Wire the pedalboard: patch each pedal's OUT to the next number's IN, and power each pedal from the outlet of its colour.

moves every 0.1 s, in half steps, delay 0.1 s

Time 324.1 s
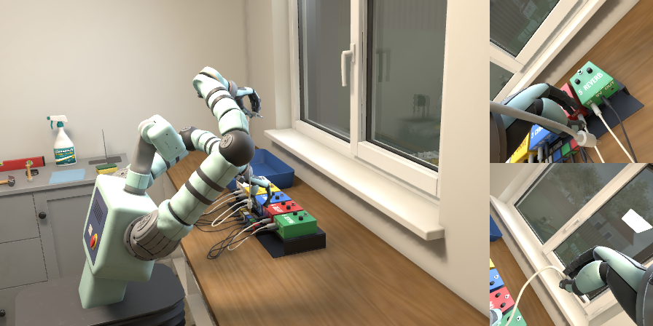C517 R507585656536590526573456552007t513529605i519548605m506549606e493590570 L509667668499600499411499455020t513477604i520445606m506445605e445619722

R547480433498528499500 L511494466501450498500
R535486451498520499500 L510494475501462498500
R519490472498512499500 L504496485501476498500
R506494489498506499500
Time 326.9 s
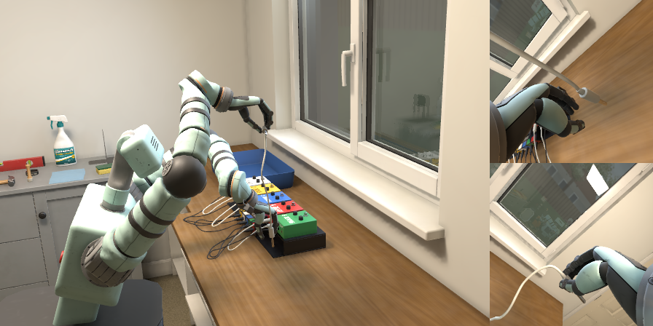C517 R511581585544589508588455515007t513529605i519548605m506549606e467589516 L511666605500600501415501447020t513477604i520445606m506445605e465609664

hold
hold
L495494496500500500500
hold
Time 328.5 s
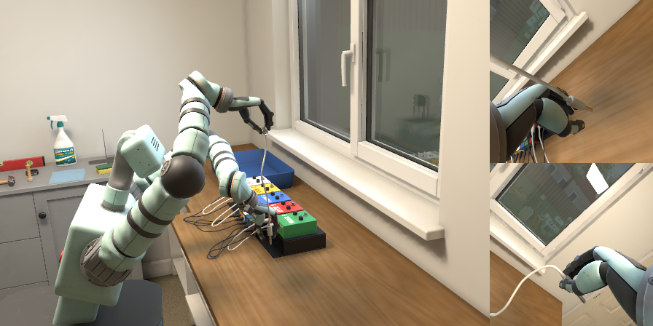C517 R512581585544589507588455514007t513529605i519548605m506549606e466589514 L511667605500600500415500447020t513477604i520445606m506445605e466609662

hold
hold
hold
R500498503501500498500
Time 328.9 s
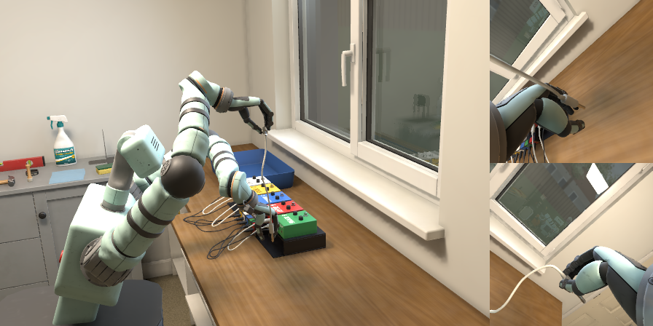C517 R511581585544589507588455514007t513529605i519548605m506549606e466589514 L511667605500600500415500447020t513477604i520445606m506445605e466609662

R514504518501504488500
R525514530502506484500
R522542524500498497500
R510568513496490515500
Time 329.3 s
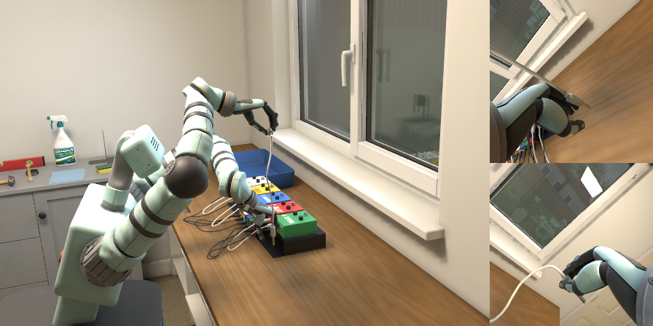C517 R516584589550586507586450512007t513529605i519548605m506549606e467590516 L511667605500600500415500447020t513477604i520445606m506445605e466609662

R503580502495486526500
R501582498494484528500
R501582496495484529500
R503580492495484529500
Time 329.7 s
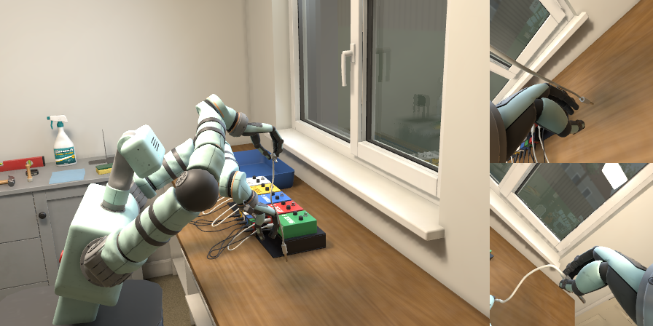C517 R517603590533594507591467524007t513529605i519548605m506549606e472596513 L511667605500600500415500447020t513477604i520445606m506445605e466609662

R508572476493490525500
R513564457493494522500
R518558443494498521500
R520552437494500518500
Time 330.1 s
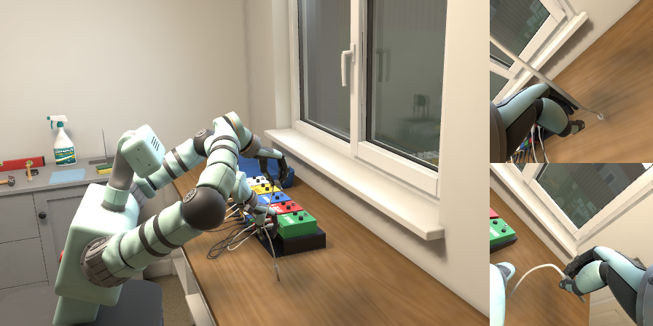C517 R520621581512599504594487531007t513529605i519548605m506549606e476606504 L511667605500600500415500447020t513477604i520445606m506445605e466609662

R520552437495500514500
R519554439496500512500
R518556441497500510500
R517558442498500506500
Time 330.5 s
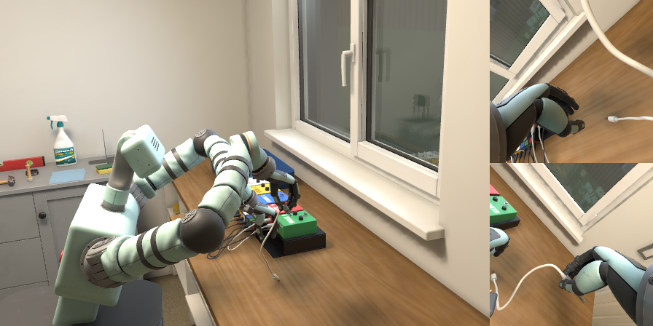C517 R524634568503600501595497532007t513529605i519548605m506549606e475614493 L511667605500600500415500447020t513477604i520445606m506445605e466609662

R517560445498500503500
R515562448
R514566453499500502500
R512570459
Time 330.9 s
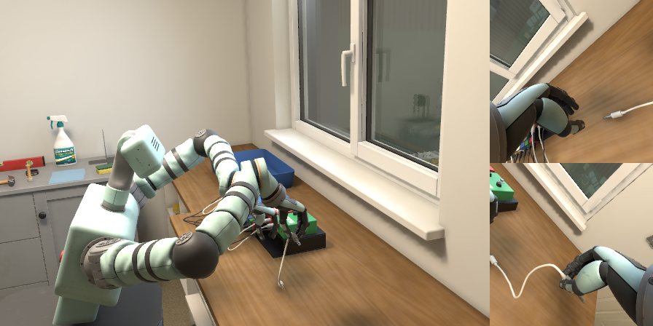C517 R528647557501600500595499532007t513529605i519548605m506549606e473620486 L511667605500600500415500447020t513477604i520445606m506445605e466609662

R510574465
R508574466
R509576469
R508576470
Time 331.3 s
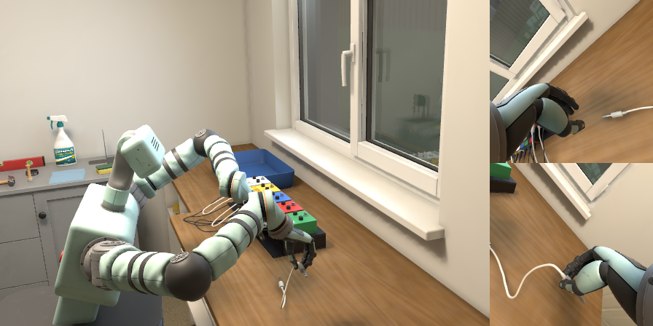C517 R531666548500600500595500532007t513529605i519548605m506549606e468630477 L511667605500600500415500447020t513477604i520445606m506445605e466609662

R510574465
R512568459 L500498497
R516552444 L512506481
R520536432 L528514461
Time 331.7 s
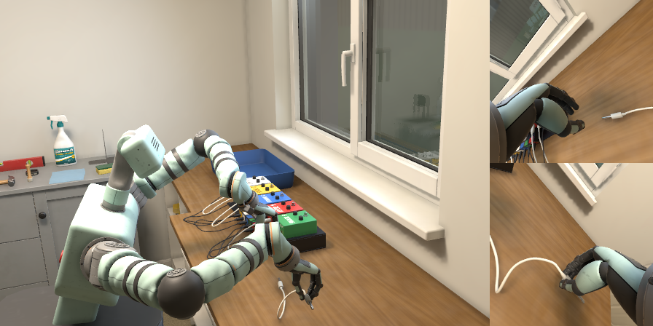C517 R533681540500600500595500532007t513529605i519548605m506549606e466634473 L512667604500600500415500447020t513477604i520445606m506445605e466609661

R524518423 L542522439
R524504423 L552532426
R520498435 L549544424
R514498453 L538550431
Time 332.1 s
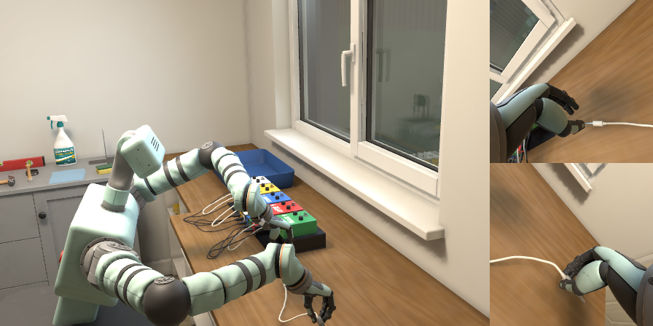C517 R539685523500600500595500532007t513529605i519548605m506549606e460635469 L522673590499600501415499447020t513477604i520445606m506445605e471615648

R506496476 L523548450
R499494494 L512540469
L503520487
hold
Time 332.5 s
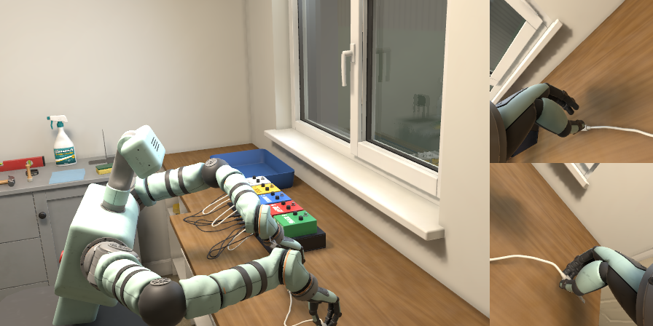C517 R541685518500600500595500532007t513529605i519548605m506549606e458635467 L527683580499600501415500447020t513477604i520445606m506445605e473625634

L497498500
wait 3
R498496503
L498494503
R498496503
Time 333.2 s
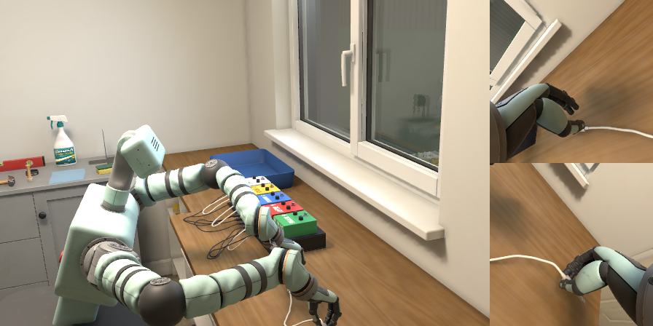C517 R541685518500600500595500532007t513529605i519548605m506549606e458635467 L527684580500600500415500447020t513477604i520445606m506445605e474626634

R498496503
hold
hold
L496500502498512499500
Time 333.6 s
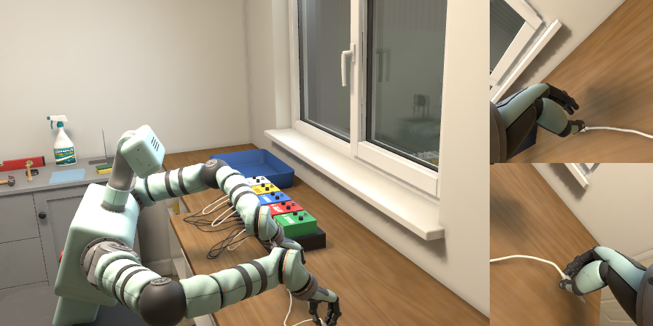C517 R541685518500600500595500532007t513529605i519548605m506549606e458635467 L527683580500600500415500447020t513477604i520445606m506445605e474626634

L499504502498526499500
L500506503500538500500
L499508502500548500500
L499508502498550499500
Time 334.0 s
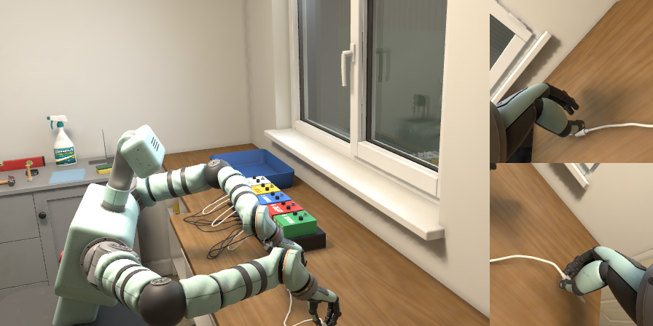C517 R541685518500600500595500532007t513529605i519548605m506549606e458635467 L527685580500600500406500467020t513477604i520445606m506445605e475628639

L500506500498548499500
L500504500500538500500
L499504502500526500500
L499500502500514500500
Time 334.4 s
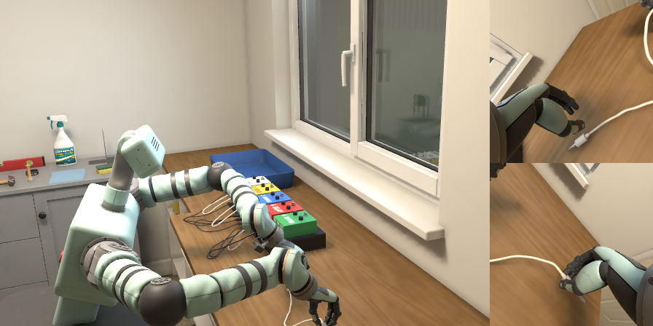C517 R541685518500600500595500532007t513529605i519548605m506549606e458635467 L528687579500600500400500499020t513477604i520445606m506445605e476633648

hold
hold
L496498502
L496500505
L493510515
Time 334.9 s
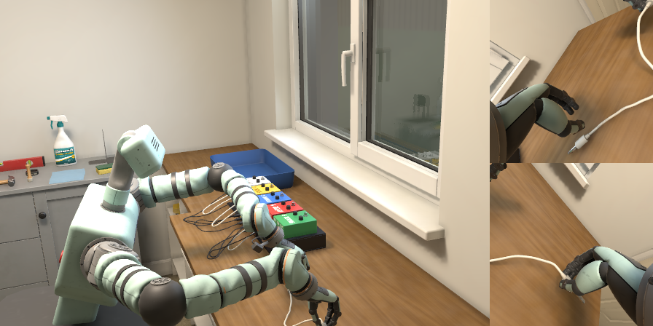C517 R541685518500600500595500532007t513529605i519548605m506549606e458635467 L528687579500600500400500503020t513477604i520445606m506445605e476634650

L489522527
L486534537
L487542540
L491542528
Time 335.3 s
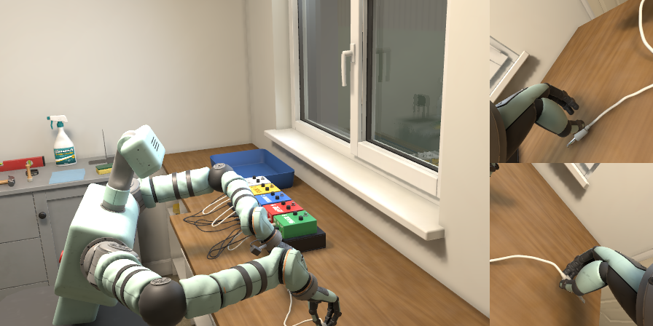C517 R541685518500600500595500532007t513529605i519548605m506549606e458635467 L526694586500600500400500503020t513477604i520445606m506445605e476638657

L494536511
L496526502
L496518502
hold
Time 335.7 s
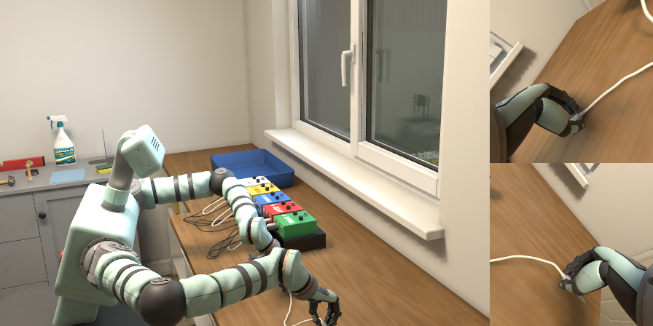C517 R541685518500600500595500532007t513529605i519548605m506549606e458635467 L525701588500600500400500503020t513477604i520445606m506445605e476641658

L499500502
hold
L499500502499500502500i500499500
hold
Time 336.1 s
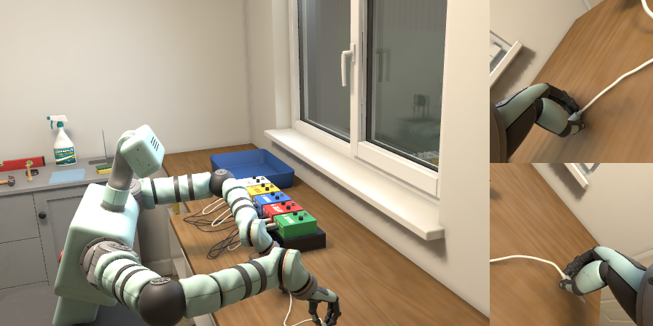C517 R540685518500600500595500532007t513529605i519548605m506549606e458635467 L525702588500600500400500503020t513477604i520445605m506445605e476642658

Lm500499500
Lt500497500i500502500m500502500
Lt500495500i500505500m500505500
hold
Lt500495500i500506500m500505500
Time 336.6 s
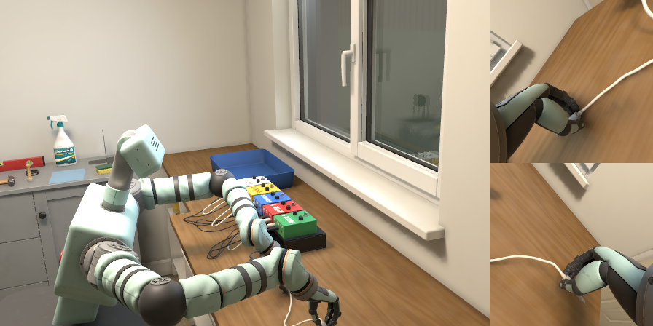C517 R541685518500600500595500532007t513529605i519548605m506549606e458635467 L526702588500600500400500503015t513475604i520446606m506448605e476642658

Lt500496500i500506500m500505500
L494500501t500501500i500506500m499500500
Li500507500
Lt500499499i500506499m500502499
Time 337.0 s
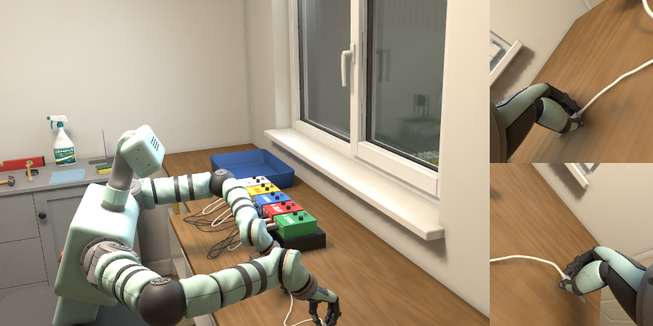C517 R541685518500600500595500532007t513529605i519548605m506549606e458635467 L526702588500600500400500503011t513474605i520452606m505449606e476642658

Lt501490497i499504498m500505498
Lt502482495i498506497m500508497
L497496500t502478492i497508496m499509496
L496476502t502480493i497510496m499510496
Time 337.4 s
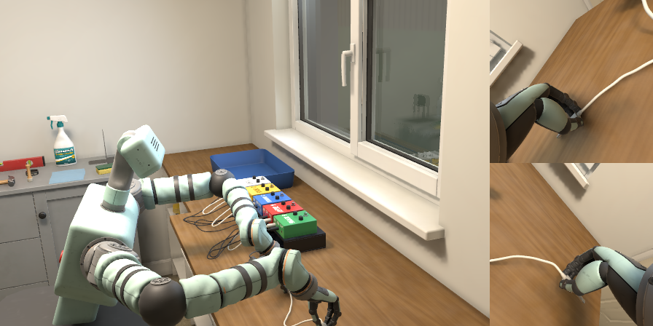C517 R541685518500600500595500532007t513529605i519548605m506549606e458635467 L525702588500600499400500503007t513472604i520453606m505451605e476642658

R498492503 L498452503
R496470502 L499426502
R495448504 L497406500500502500500
R492430517500492500500 L492396504500508500500
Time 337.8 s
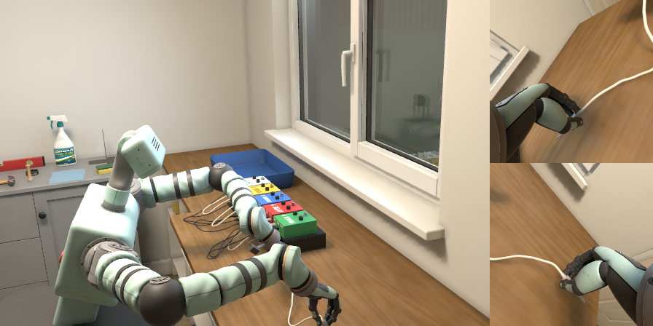C517 R541681519500600500595500532007t513529605i519548605m506549606e458635467 L526690588500600499400500503007t513471604i519453606m505451605e475637659

R485426536500480500500 L487398510500516500500
R473446565500462500500e518488516 L475412519500534500500
R464474586499450502500 L466430527500550500500
R461488593500446500500 L463448532500558500500
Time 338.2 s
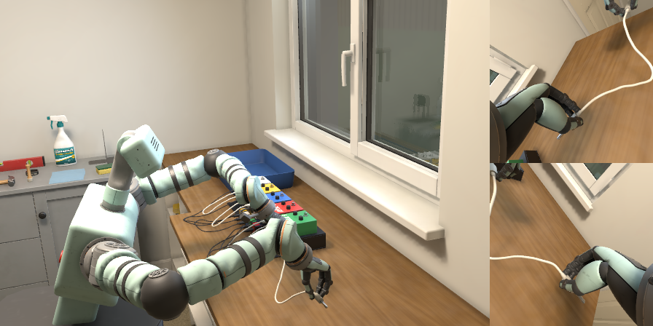C517 R536669529500600500586500551007t513529605i519548605m506549606e459631469 L522670591500600500402500522007t513471604i519453606m505451605e472627665

R460492595500444500500 L460460532500560500500
R460492595500442500500 L460466529500560500500
R458490594502444501500 L460466529500560500500
R460492591502446501500 L458466531499560502500
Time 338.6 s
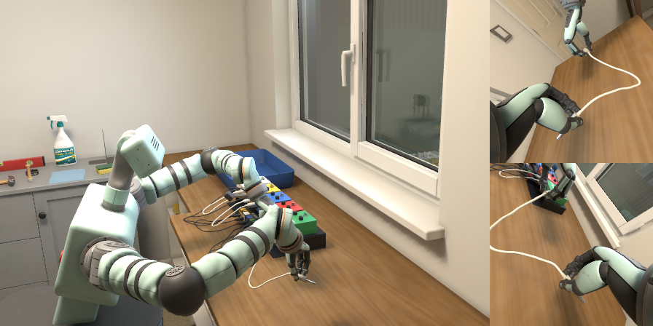C517 R528668549500600499557500582007t513529605i519548605m506549606e466633474 L513662597501600500422500562007t513471604i519453606m505451605e467629678

R464492586500450500500 L458466531499560502500
R470492568500460500500 L461466531500560500500
R477494546502472501500 L461466531502560501500
R487496523 L461468528500560503500
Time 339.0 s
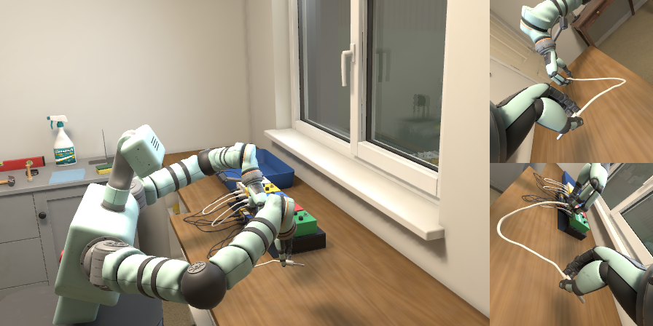C517 R520666567500600500524500597007t513529605i519548605m506549606e477636484 L504654605501600500462500593007t513471604i519453606m505451605e463632687

R495496506500496500500 L463470525499556502500
L470476520500544500500
L479482514502530501500
L488490509502516501500
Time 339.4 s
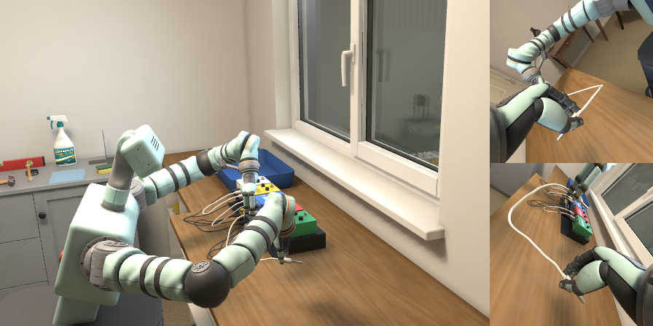C517 R520666568500600500522500597007t513529605i519548605m506549606e477636485 L498649609501600499493501600007t513471604i519453606m505451605e462633689

hold
hold
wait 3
R498498499 L498498499
hold
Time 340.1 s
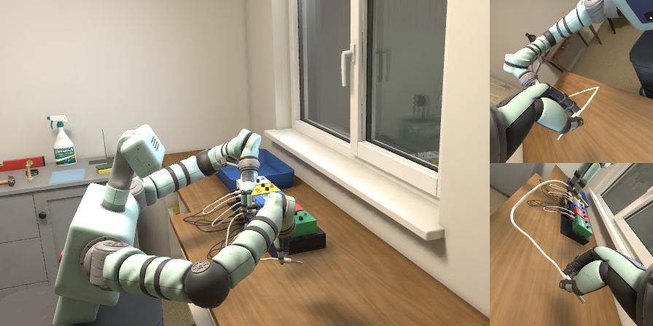C517 R520666568500600500523500597007t513529605i519548605m506549606e477636485 L497648609500600500497500600007t513471604i519453606m504451605e462633688

L497498500
hold
hold
hold
B500507503
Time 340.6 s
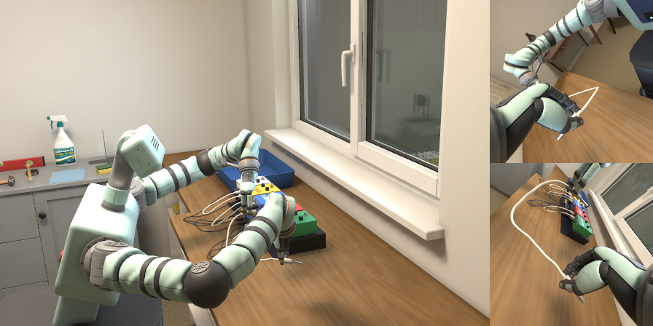C517 R520667567500600500523500597007t513529605i519548605m506549606e477637485 L497649609500600500497500600007t513471604i519453606m504451605e463633688

B500518507
B500530512
L496498515497500500500 B500541516
B500551520
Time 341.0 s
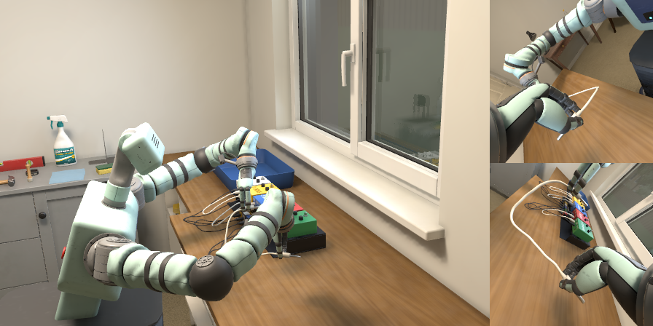C517 R519667580500600500520500598007t513529605i519548605m506549606e478636494 L495649621500600500494500600007t513471604i519453606m504451605e459633698

B500558523
B499561524
B499562525
L495496496 B500561525
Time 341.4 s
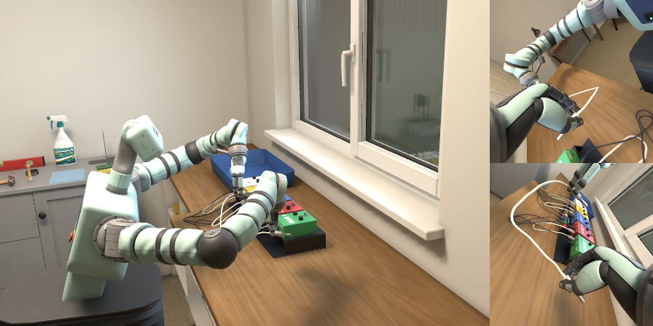C517 R515667616500600500513500599007t513529605i519548605m506549606e480636525 L488649656500600499487500599007t513471604i519453606m504451605e448633727

B500557523
R498498499 B500549520
B500540516
B500529512
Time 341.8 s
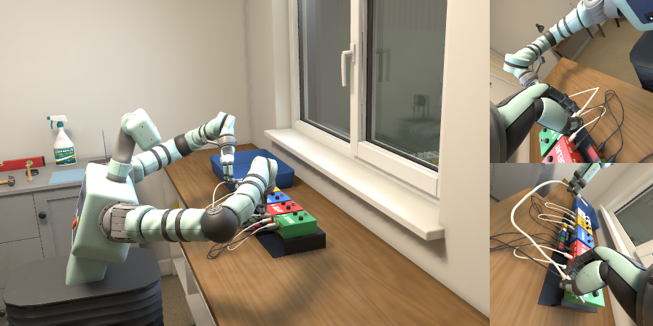C517 R508666650500600499506501600007t513529605i519548605m506549606e480637557 L479649687500600499481501598007t513471604i519453606m504451605e434633756

B500517507
hold
hold
hold
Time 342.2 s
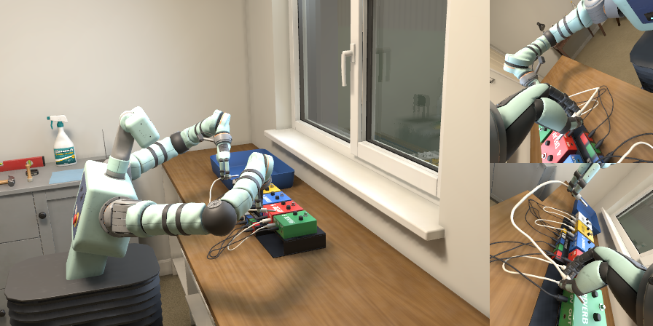C517 R506666658500600499505501600007t513529605i519548605m506549606e479637568 L477649695500600499479501598007t513471604i519453606m504451605e428633766

hold
hold
hold
hold
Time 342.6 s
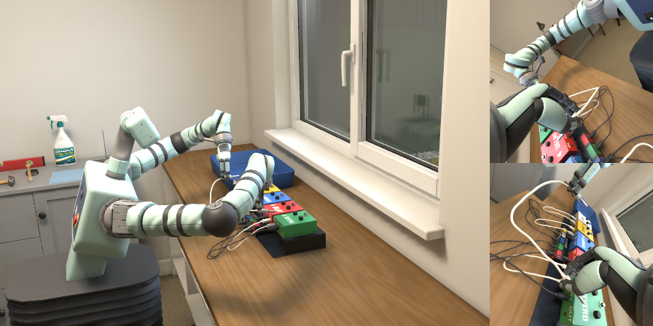C517 R507666657500600500505500600007t513529605i519548605m506549606e479637568 L477649694500600500479500598007t513471604i519453606m504451605e428633766

hold
R507482513500490500500 L504520501
R518466529500480500500 L512546504500498500500
R528456539500472500500 L518568509
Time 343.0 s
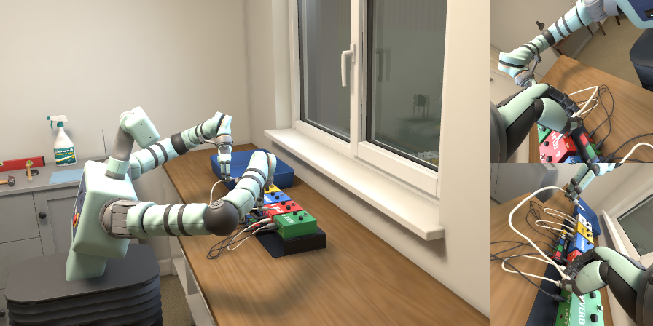C517 R508664659500600500499500600007t513529605i519548605m506549606e480636570 L478652694500600500479500598007t513471604i519453606m504451605e428635766

R530452543501466498500 L521584509501496498500
R523458538501470498500 L522590507501496498500
R515466527501480498500 L522590507501496498500
R506480512500490497500 L527578508
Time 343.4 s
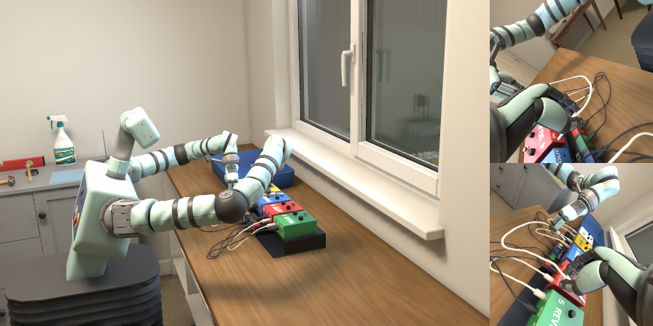C517 R514656668499600500477500597007t513529605i519548605m506549606e485635585 L483671696500600500476500597007t513471604i519453606m504451605e429646767

R500492503 L531560509
L531538509
L528520509
L515506507
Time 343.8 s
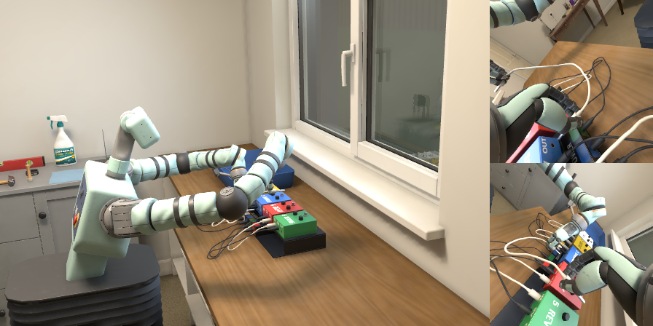C517 R515654669500600500475500597007t513529605i519548605m506549606e486634589 L490684698500600500476500597007t513471604i519453606m504451605e430655765

hold
L498496499
hold
hold
L502496501
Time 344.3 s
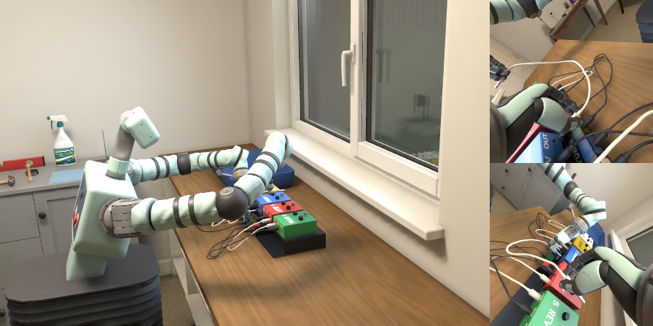C517 R515654668501600500475500597007t513529605i519548605m506549606e486634589 L492684699500600500476500597007t513471604i519453606m504451605e431655764

L506496505498504499500
L509496505
L509496505
L508496503
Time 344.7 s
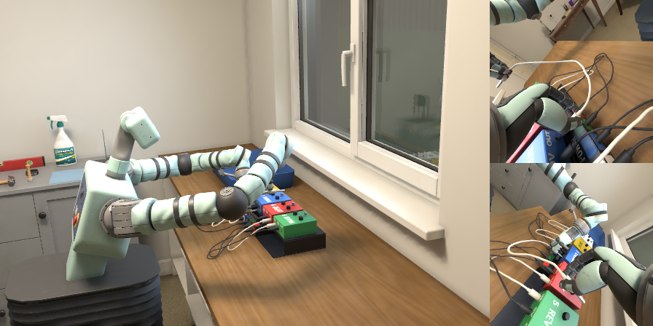C517 R515654668500600500475500597007t513529605i519548605m506549606e486634589 L494684699501600500477501597007t513471604i519453606m504451605e432656763

L506496502
hold
hold
L499498502
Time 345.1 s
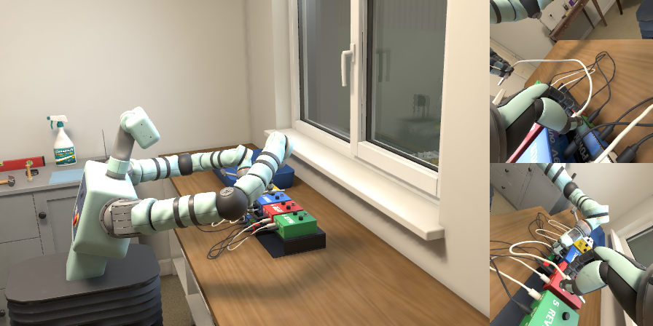C517 R515654668501600500475500597007t513529605i519548605m506549606e486634589 L495684700501600500477500597007t513471604i519453606m505451606e433655762

hold
hold
L508496503
L518498506t502480492i498511495m500511495
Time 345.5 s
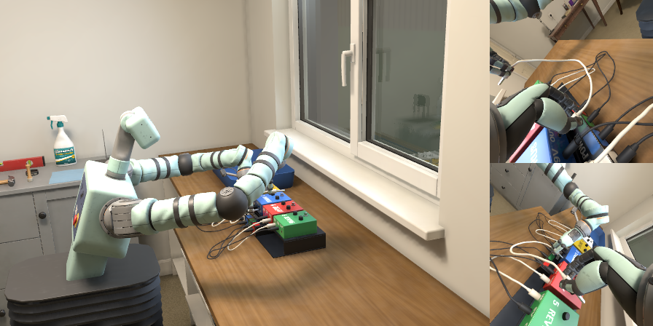C517 R515654668501600500475500597007t513529605i519548605m506549606e486634589 L496684700501600500477500597007t513471604i519453606m505451606e433656762

L521500509
L521500511
L527500514
L531500516
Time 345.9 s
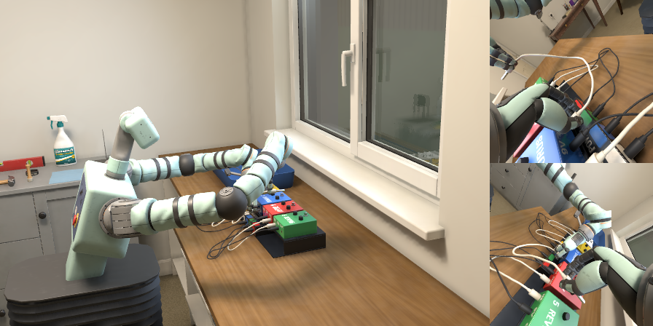C517 R515654668501600500475500597007t513529605i519548605m506549606e486634589 L501684702501600500478501598007t514471604i520452606m505451606e435655759

L523500513
hold
hold
hold
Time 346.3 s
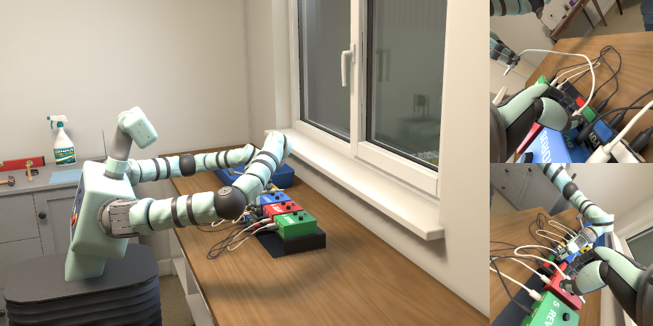C517 R514654668501600500475500597007t513529605i519548605m506549606e486634589 L502684702500600499478501598007t516470604i521451606m505450606e436655757

L502500504t499490497i498507498m500506498
L492500497t499500500i500501500m500501500
L492500497t500501500i500499500m500499500
Lt501501500i500497500m500498500
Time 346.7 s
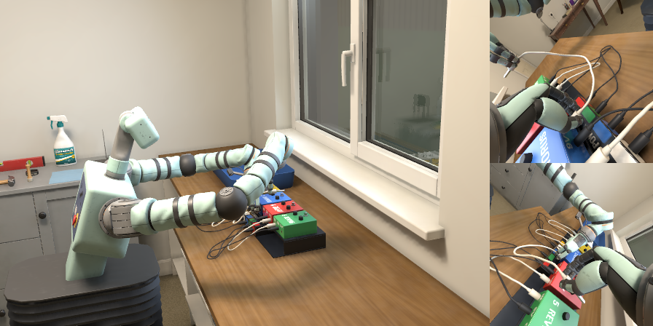C517 R515655669500600500475500597007t513529605i519548605m506549606e486634589 L502684702501600500478500597009t515472604i521451606m506450606e436655758

R494492498500500500500 Lt501501500i500497500m500498500
Lt500502500i500497500m500497500
R496496499 Lt499505499i500495499m500496499
Lt498505500i499497499m500497499
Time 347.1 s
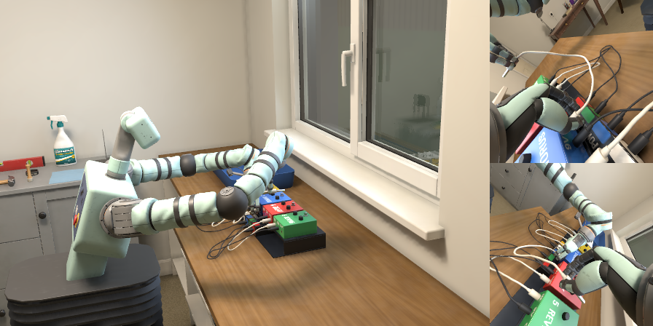C517 R515654668500600500475500597007t513529605i519548605m506549606e486634589 L501685702501600500477500597015t516474604i521447606m506446606e435655759

Lt497502500m500499499
R488504503500498500500 L497488500t498501501i499499500m500499500
R469516511500496500500 L494468498
R450528519500494500500 L485448496t499500500
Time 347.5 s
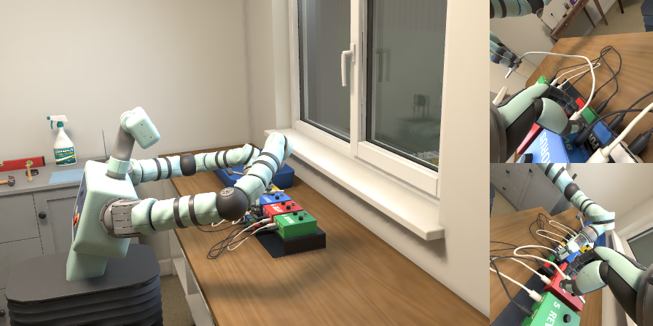C517 R513656669500600500474500596007t513529605i519548605m506549606e486634588 L501683702501600500477500597019t513477605i520445605m506445605e435655759

R434540527500490500500 L474434495
R423548531500488500500 L482438494500488500500
R417550532502488501500 L510454497499466502500
R419550533502488501500 L534468501499454502500
